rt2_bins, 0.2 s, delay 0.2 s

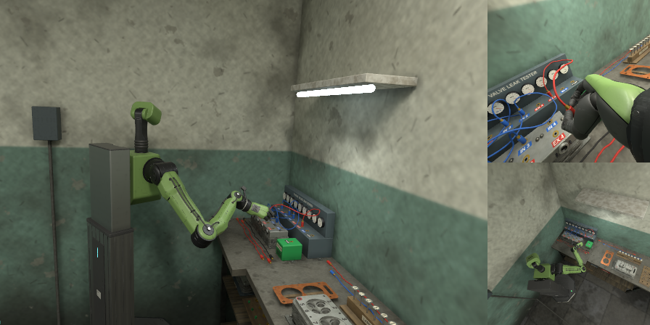R 544 -420 972, 80 8 -60, 12 -99 3, 2, tips 18 35 106, 18 57 107, 7 45 63, -11 43 56. Base. Camera -708 -1417 1513, 71 68 -16, 70 -72 5

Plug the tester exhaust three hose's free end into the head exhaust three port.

0 163 152 118 130 122 146 255 128 128 128 128 128 128 128 128 128 128 128 128 128 128 128
